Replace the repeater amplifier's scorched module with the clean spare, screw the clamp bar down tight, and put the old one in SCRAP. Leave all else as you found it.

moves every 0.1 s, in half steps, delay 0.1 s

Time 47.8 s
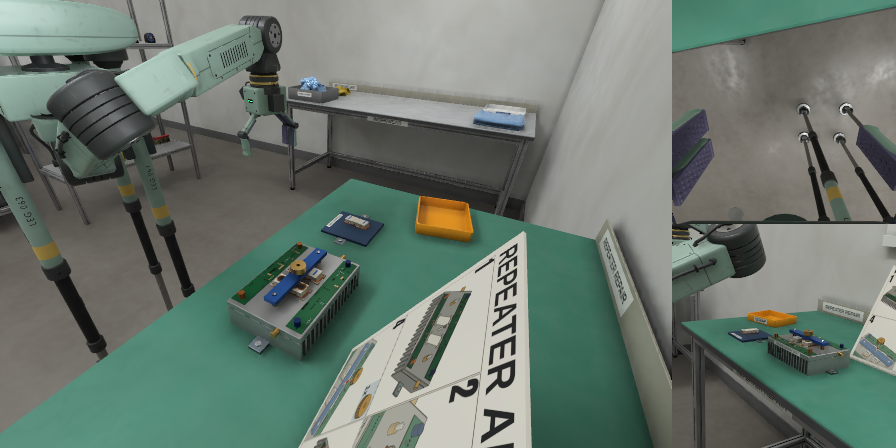C531 R462566442500600500435500424120e421530366

hold
B501502500
B503507500
B505514500
B508522500
B510528500
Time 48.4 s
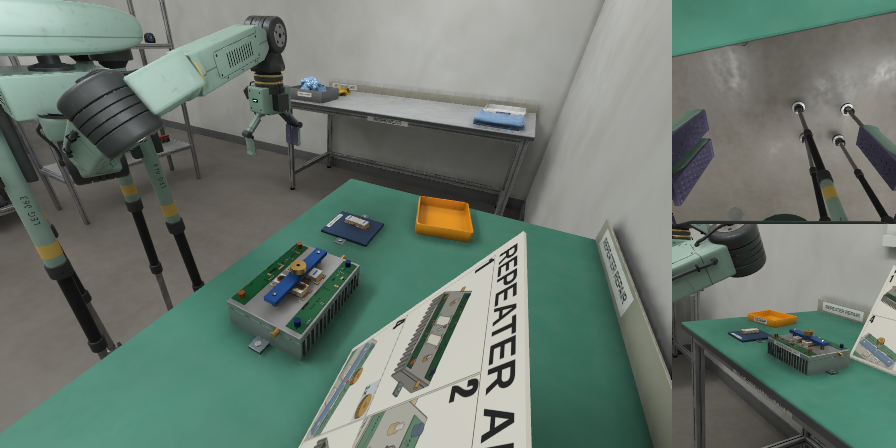C531 R465566444500600500435500424120e423530367

B512533500
B514537500
B515540500
B515541500
B515542500
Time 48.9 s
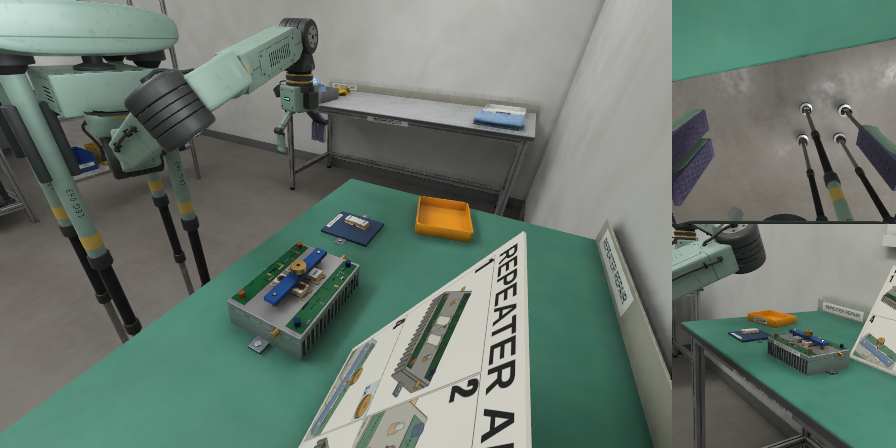C531 R482566454500600500435500424120e439530376

B514541500
B513537500
B512533500
B511529500
B509523500
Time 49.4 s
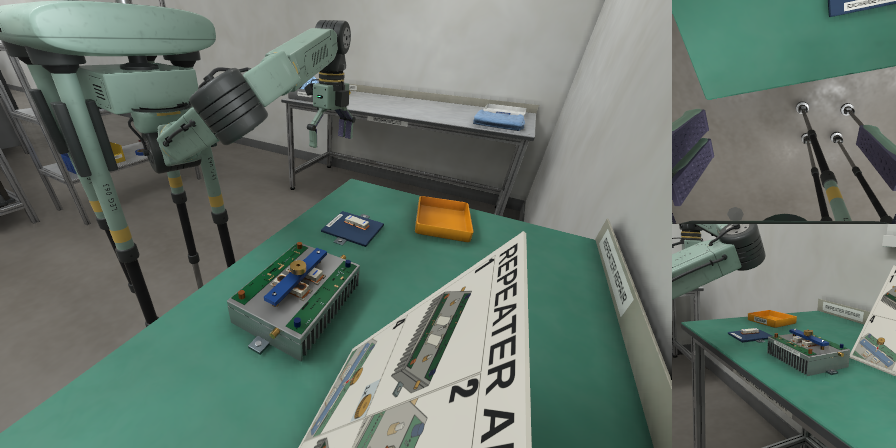C531 R500566464500600500435500424120e458530387

B506516500
B503508500
hold
hold
hold
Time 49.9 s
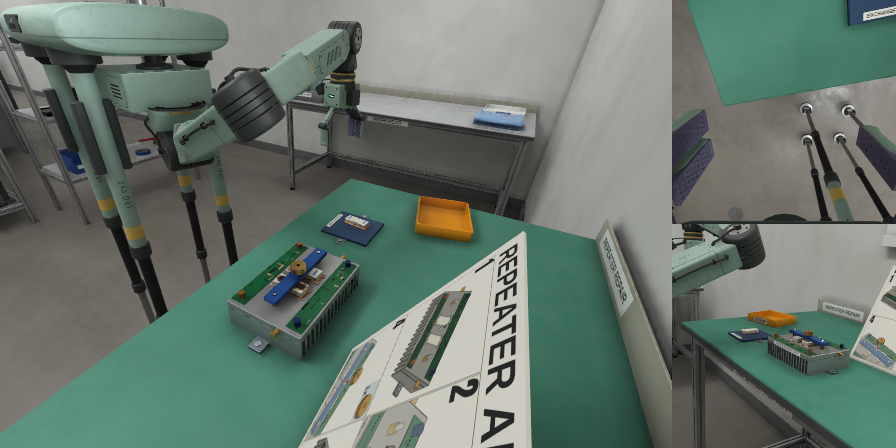C531 R506566467500600500435500424120e465530391

hold
hold
R494500471500510500460
R489500440500520500460
R484500413500528500460
R482500402500532500460
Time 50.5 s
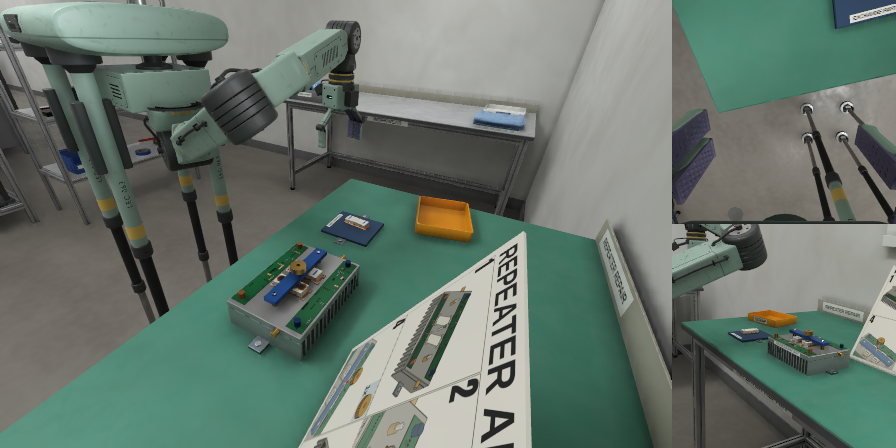C531 R505566463500600500432500427118e461531387

R481500394500534500460
R481502394500534502460
R483500396500534502460
R483500396500534500463
R481500396498534500500
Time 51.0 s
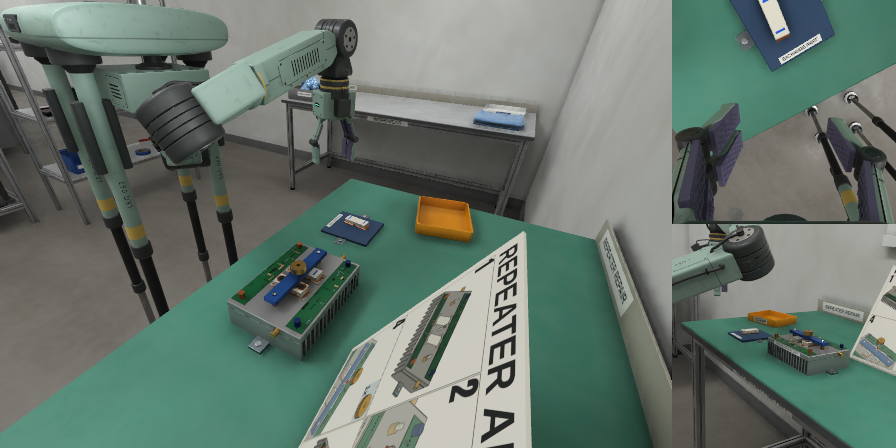C531 R500566434500600501412500453072e441535372

R481502394498534502500e414490477
R481500394498534502500e411476487
R481500394500534500500e421484490
R481500396500534500500
R481502392498536500500
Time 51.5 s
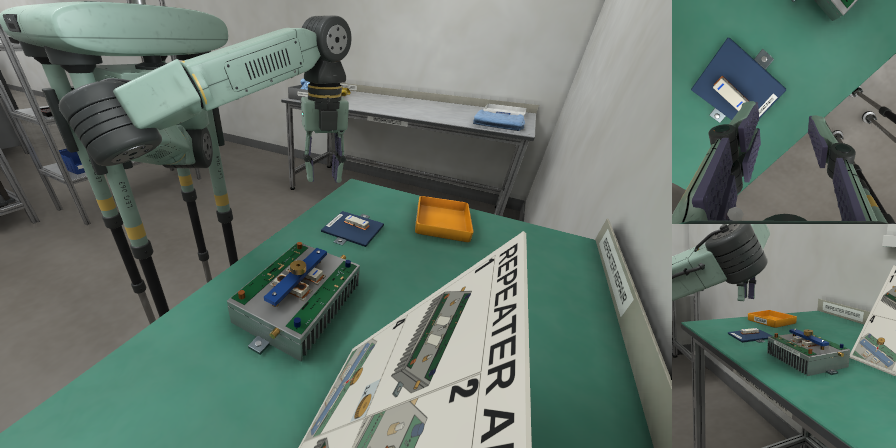C531 R496566407500600501402500481045e420533366

R481500394498534500500
R481500396498532500500
R483500396500530500500
R483500396498526502500
R482500398498518502500e471490506
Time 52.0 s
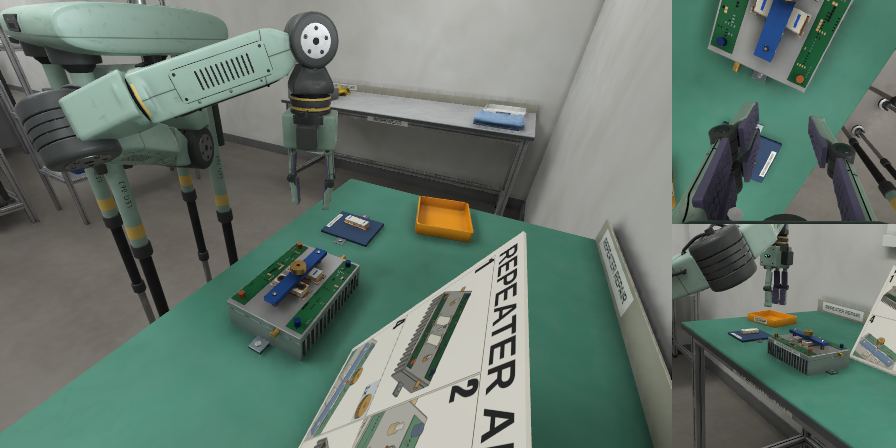C531 R491566379500600501401500512045e407536364

R481502396498514500500e472478510
R483500407498510500500e481486507
R488500430e494498501
R494500459
hold
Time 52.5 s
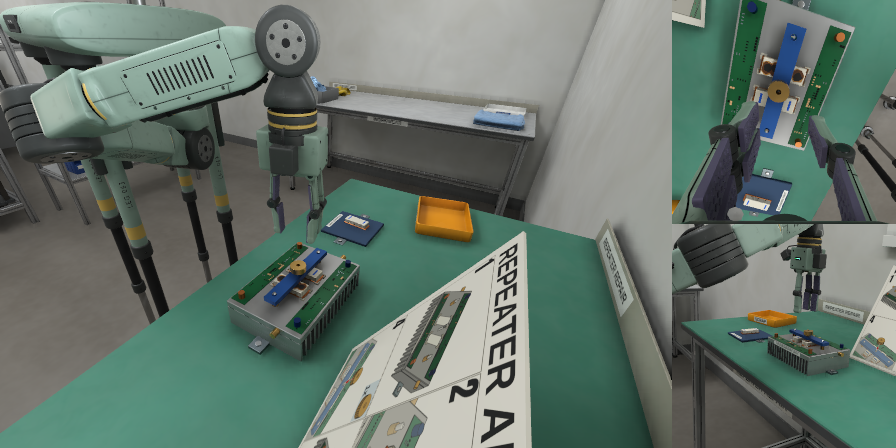C531 R487567355500600501403500523045e402534365

hold
hold
R504524499500506500491
R507546495500514500500
R507552495500524500500
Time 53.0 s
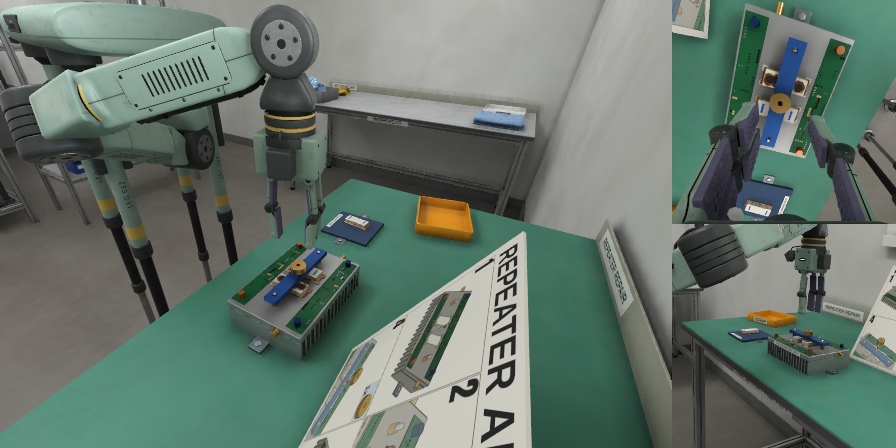C531 R487568353500600500403500525043e402535365

R502544498500532498500
R500538502500534498500
R500534500500530500500
R500526500500518500500
R500520500
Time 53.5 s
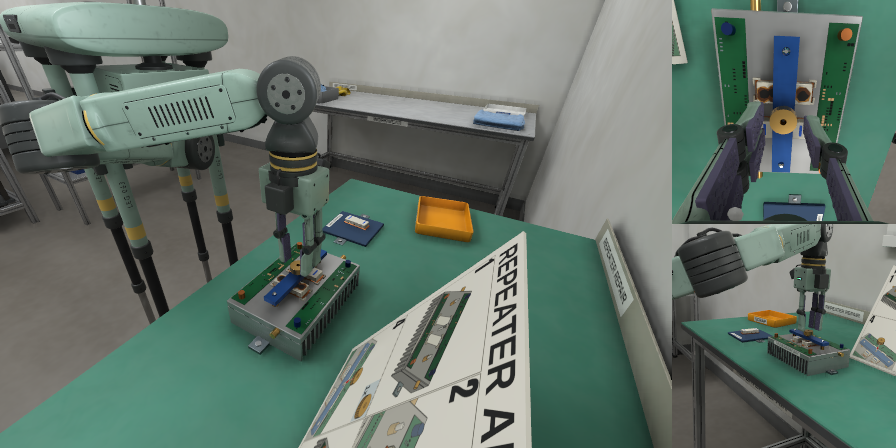C531 R488579353500600500411500546036e400538364

R500512500
hold
hold
hold
R500498500500500500464
hold
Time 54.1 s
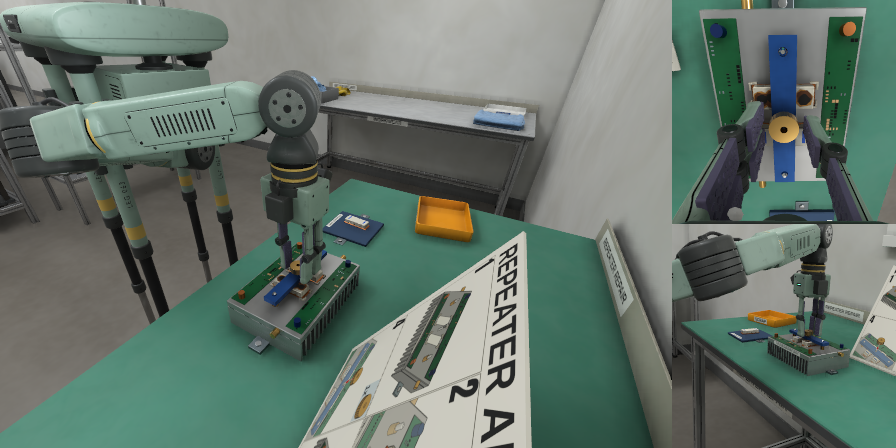C531 R488583353500600500414500551036e400540363

R500500500
hold
hold
hold
hold
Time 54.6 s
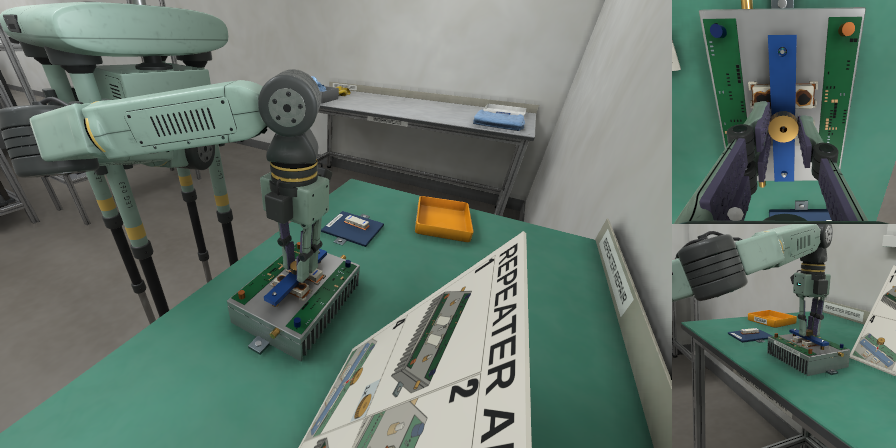C531 R488582353500600500414500551024e400540363

hold
R500500500500478500500
R500500500500438500500
R500500500500408500500
R500500500500396500500e502502498
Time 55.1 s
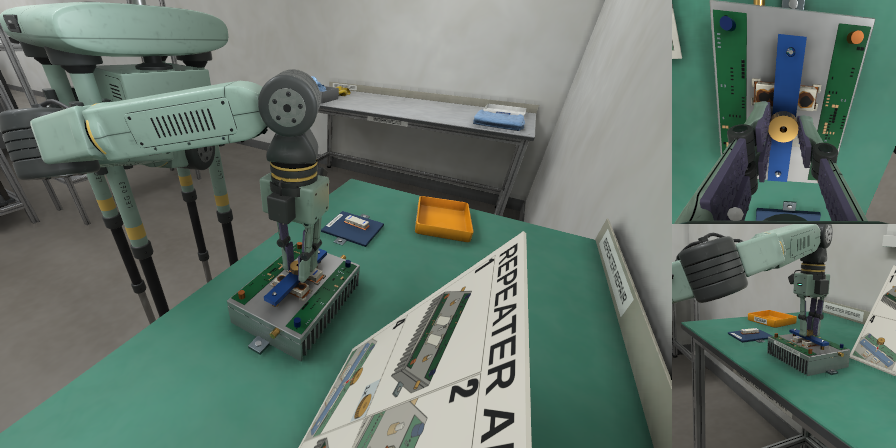C531 R488582353500600500406500534024e400541363

R500500500500394500500e500492502
R500500500500396500500
R502500500500396500500e504504499
R502500500500394500500e502492502
R502500500500396500500
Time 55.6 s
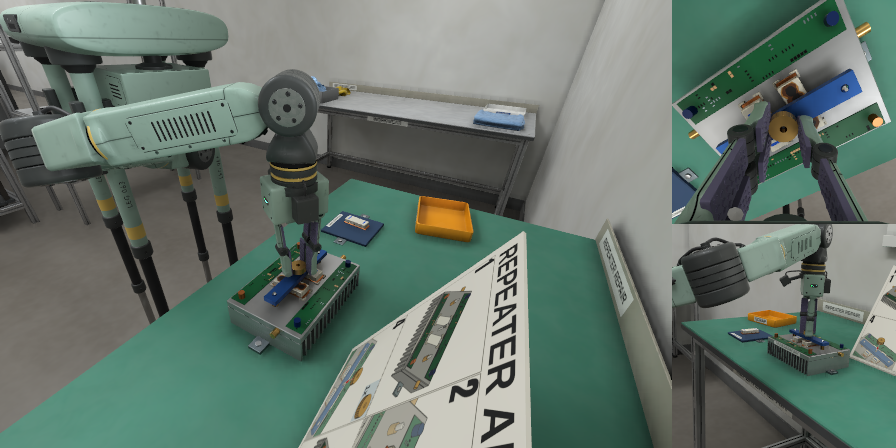C531 R487582352500600500417500444024e400542362

R502500500500398500500
R502500500500416500500
R502500502500456500500
hold
hold
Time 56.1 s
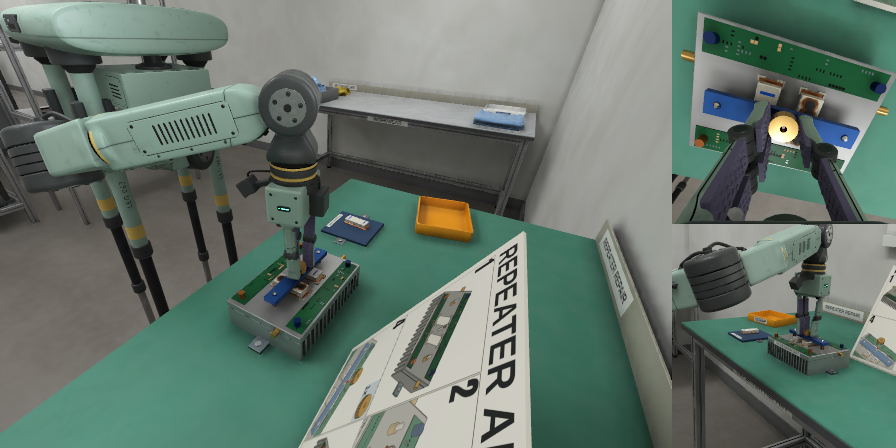C531 R487582352500600500477500403024e401544362

R502502502500500500510
R502502502500500500508
hold
hold
R500498498500508500500
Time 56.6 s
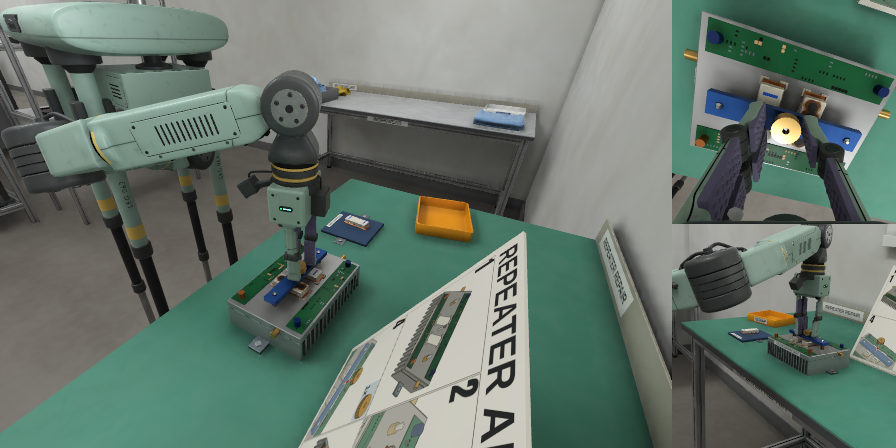C531 R488583353500600500478500403032e401544362

R500498498500548500500
R500500500500590500500
R498500500500610500500e490468511
R498500500500616500500
R500500500500614500500
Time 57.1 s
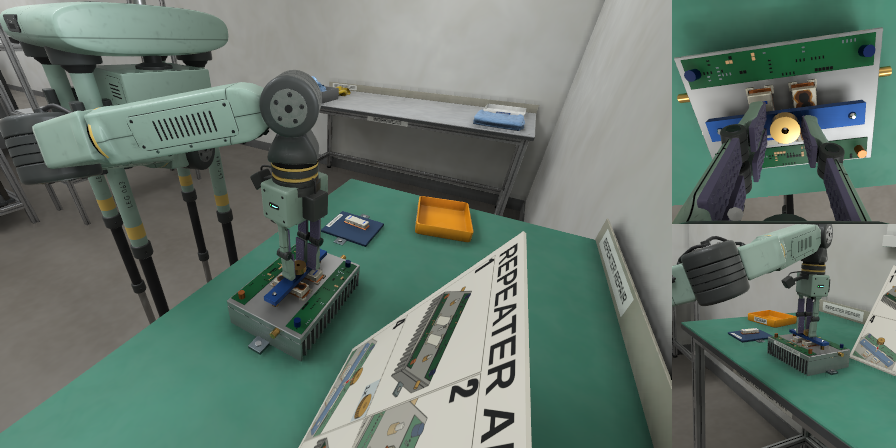C531 R488583352500600500431500428032e400541363

R502500500500618500500
R500500500500616500500
R500500500500614500500
R498500500500614500500e497492504
R500498500500618500500
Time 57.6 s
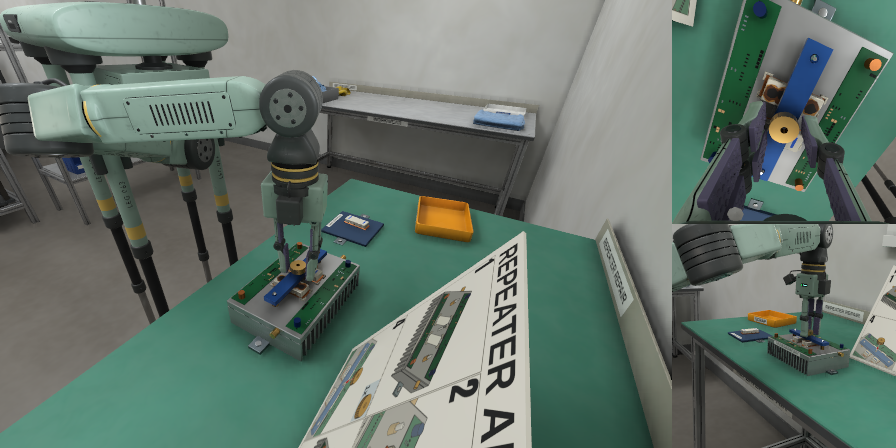C531 R488583353500600500403500522032e399533366

R500500500500616500500e498508498
R500498500498614500500
R500502500500616500500e501508496
R500500500500618500500e498504498
R500502500500614500500e498500500
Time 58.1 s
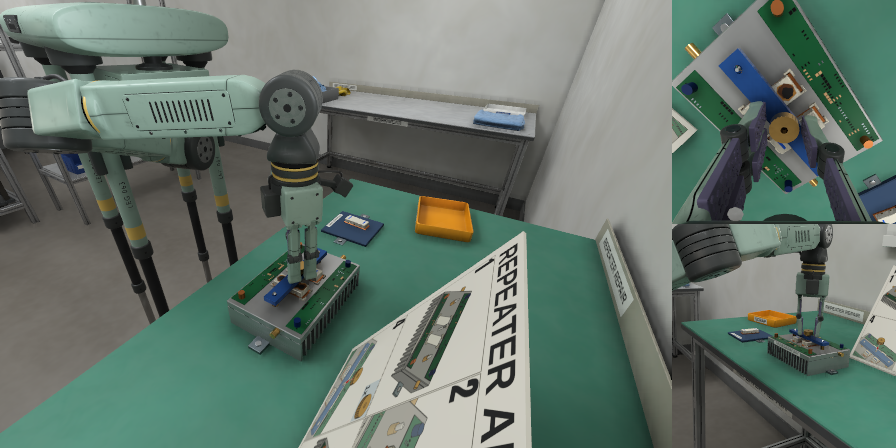C531 R488582352500600500462500592032e399533366

R500500500498616500500e498502500
R500498500500618500500
R500500500500618500500e500506498
R500500500500616500500
R500500502500616500500e498506498
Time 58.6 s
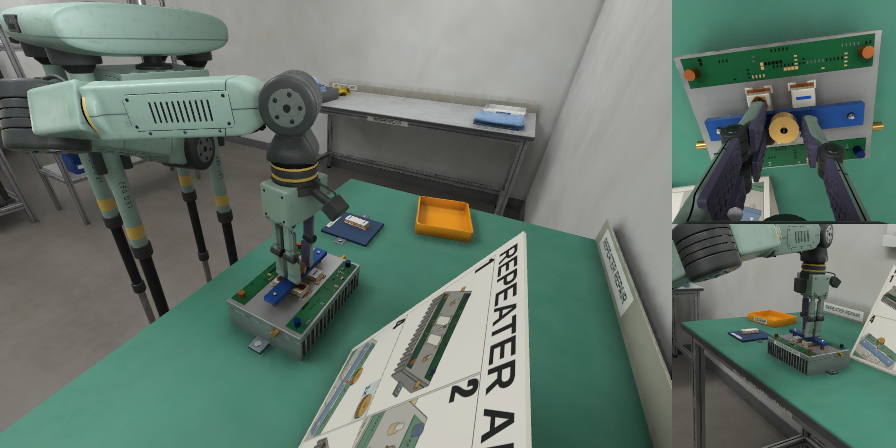C531 R488582352500600500568500573032e399533366

R500498500500618500500e500502498
R500500500500616500500
R500502498500616500500e500500500
R500500500500616500500
R500502500500618500500e500504498
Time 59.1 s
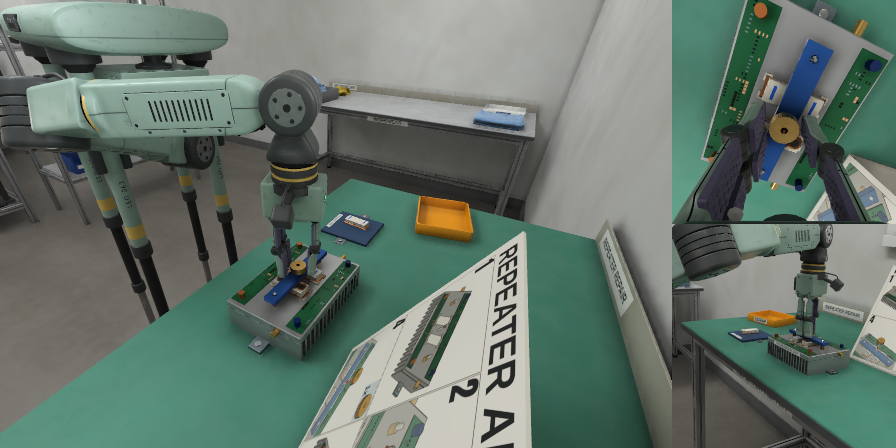C531 R488582352500600500597500478032e399532366

R500498500500614500500e500500500
R500500502500616500500
R500500500500610500500e501476510
R500500500500572500500
R500500500500530500500
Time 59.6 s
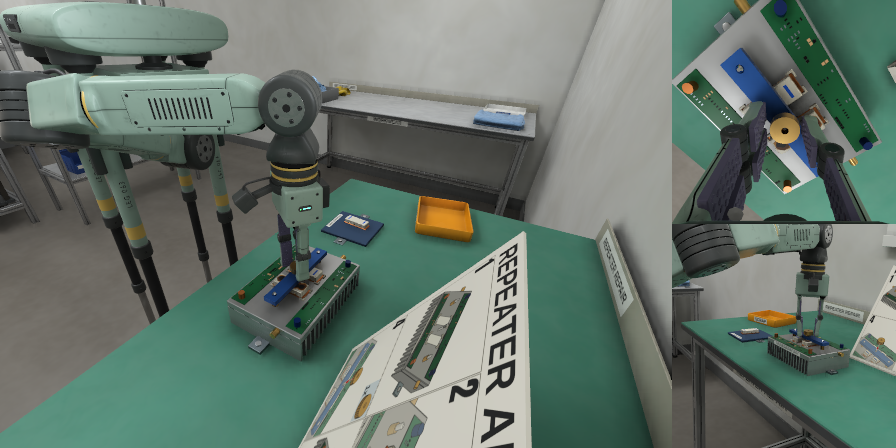C531 R488582353500600500531500405032e399530367

hold
hold
R500500500500498500468
hold
hold
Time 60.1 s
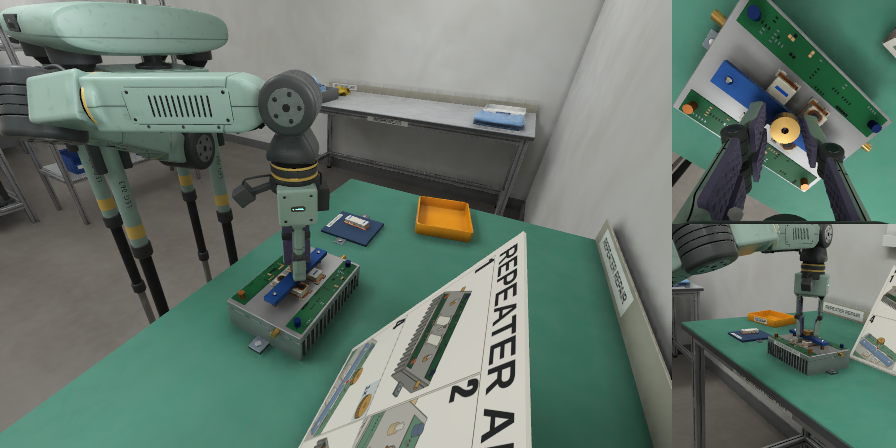C531 R488582353500600500519500402031e399529368

hold
hold
hold
hold
hold
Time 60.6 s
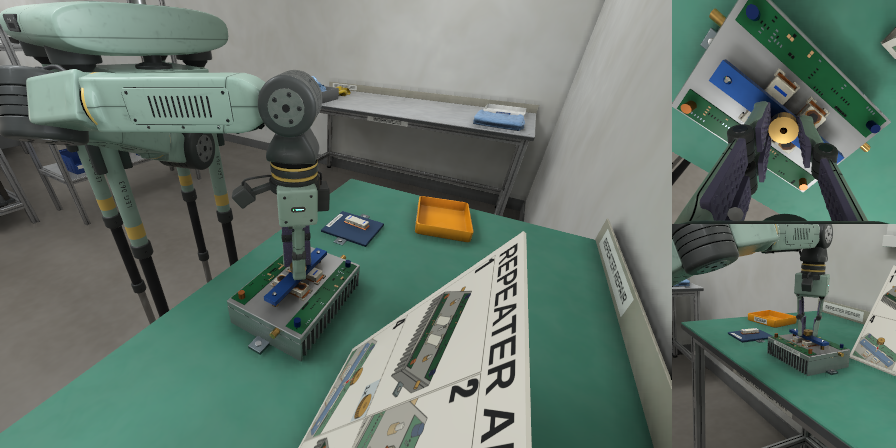C531 R488582352500600500519500402024e399529368

R500500502500492500500
R500500502500454500500
R500500502500412500500
R500500502500388500500
R500500502500380500500
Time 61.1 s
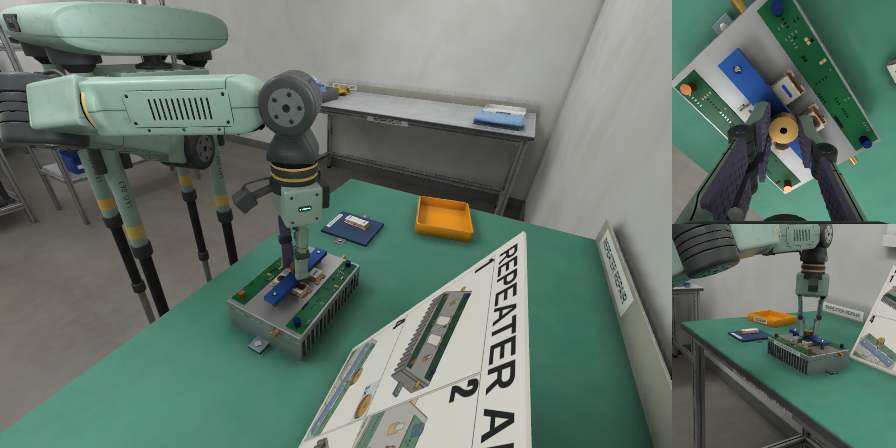C531 R488582352500600500539500408024e399531367

R500500502500380500500e504540484
R500500502500382500500
R500500502500384500500
R500500502500384500500
R500500502500380500500e503510496
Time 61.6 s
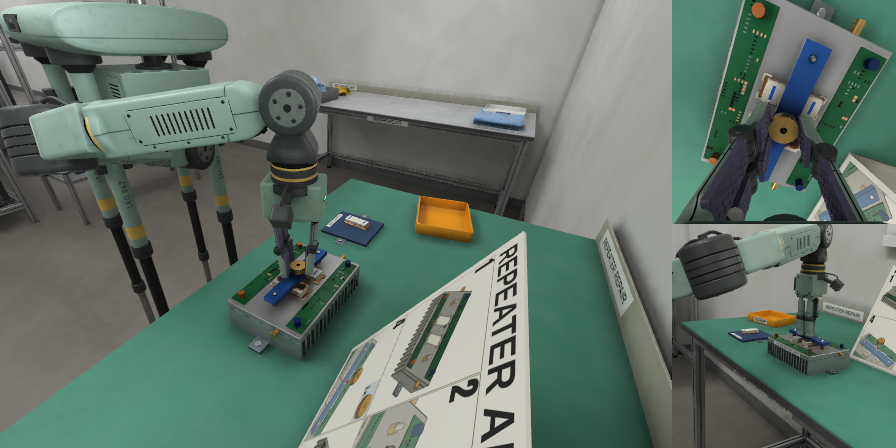C531 R488582352500600500600500497024e400540363

R500500502500382500500e502498500
R500500500500382500500
R500500500500380500500e500502500
R500500500500382500500e500496502
R500500500500386500500
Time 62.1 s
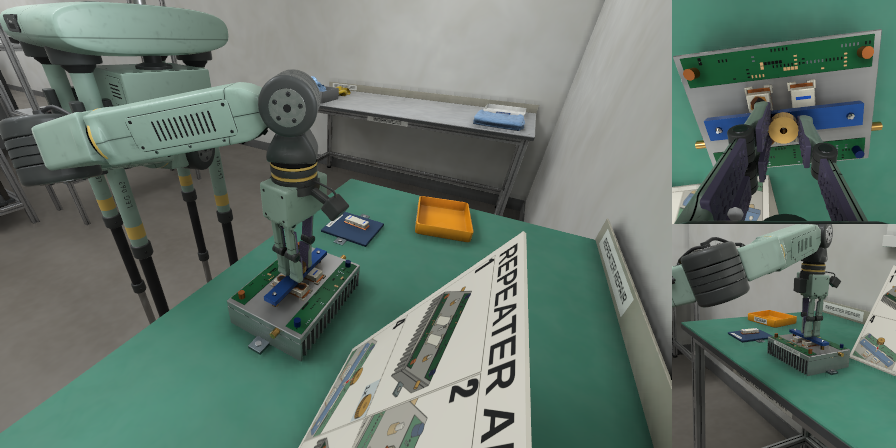C531 R488582352500600500551500586024e400542363

R500500500500386500500e498502500
R500500500500382500500e498494502
R500500500500384500500
R500500500500386500500e498502500
R500500500500384500500e498496502
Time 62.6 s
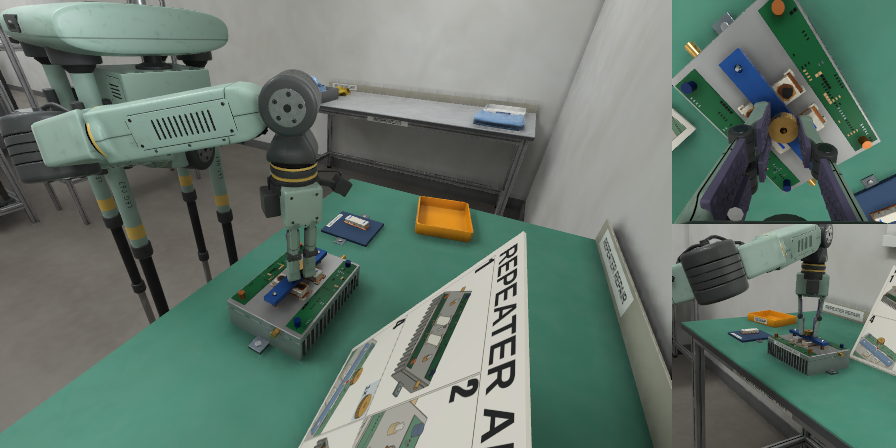C531 R488582352500600500451500587024e400542363

R500500500500382500500
R500500500500384500500e500502500
R502502500500384500500e498494502
R502502502500384500500
R500502502500382500500e498502500
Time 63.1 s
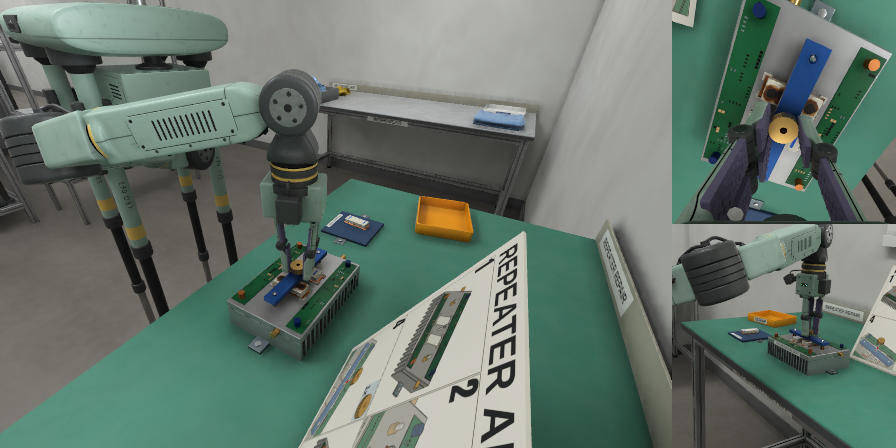C531 R488582352500600500400500502024e400542363

R500502502500384500500e498496502
R500502502500382500500
R500502502500382500500
R500502502500392500500
R500502502500430500500
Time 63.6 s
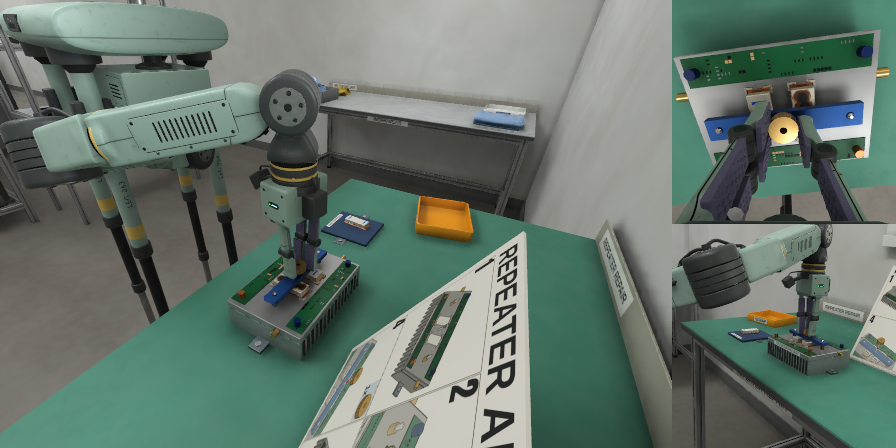C531 R488582352500600500440500420024e401544362

R500502502500474500500
hold
hold
R500502502500500500510
R500502502500500500508
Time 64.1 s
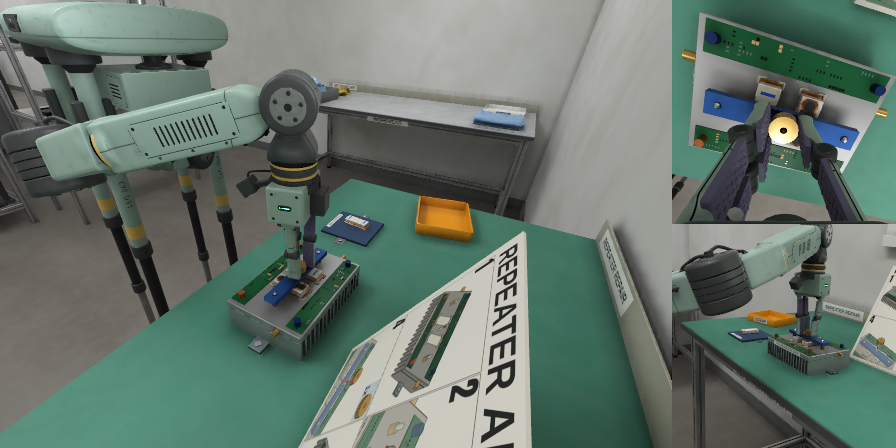C531 R488582352500600500477500403024e401546361

hold
hold
R500500500500508500500
R500500500500546500500
R500500500500588500500
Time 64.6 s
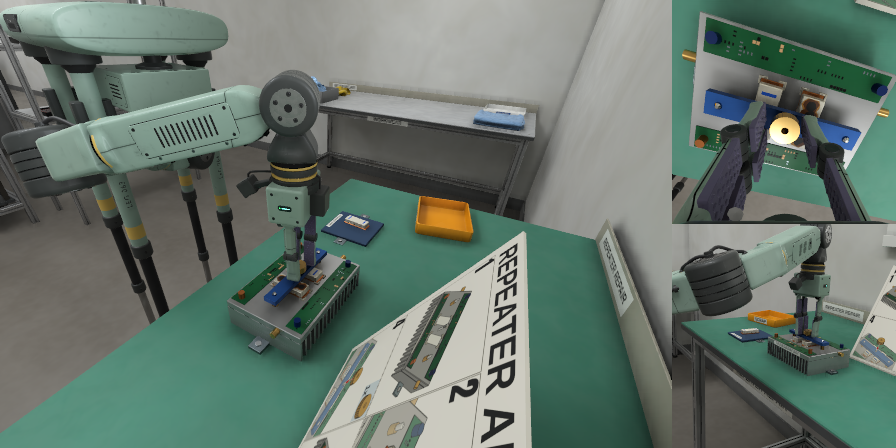C531 R488582353500600500475500403032e401546361

R500498500500612500500
R500498500500618500500e497468510
R500500500502616500500
R500500498500616498500
R500500500500614500500
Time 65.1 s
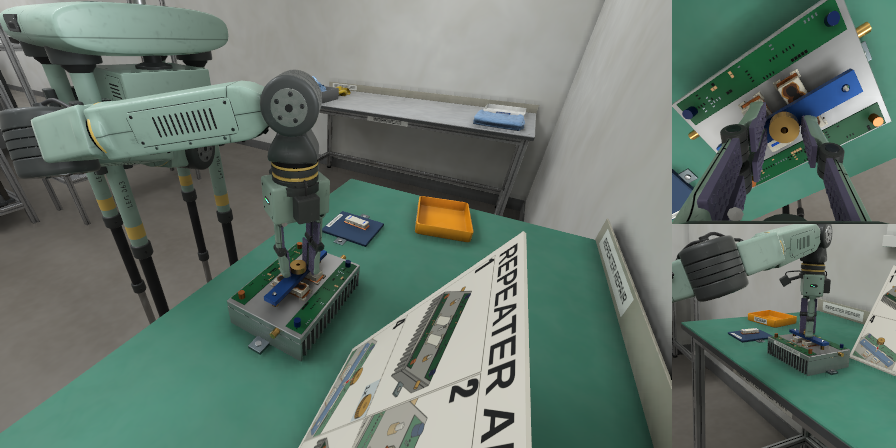C531 R488582353500600500412499453032e400539363

R500498500500614500500
R500498500500614500500
R500500500500616500500e497488506
R500500500500616500500
R500500500500616498500e498500500
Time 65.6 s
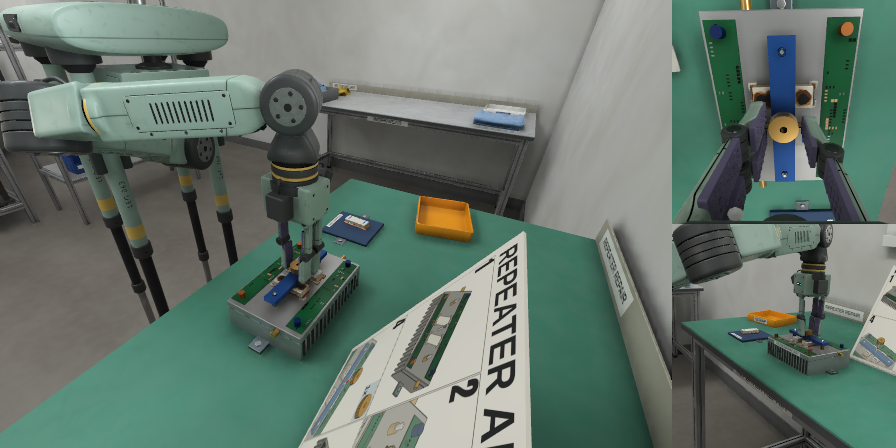C531 R488582353500600500414500552032e399533366

R500498500498616500500e498506498
R500500500500616500500
R500500500500614500500e500502500
R498500500500616500500
R500500500500614500500e500506498
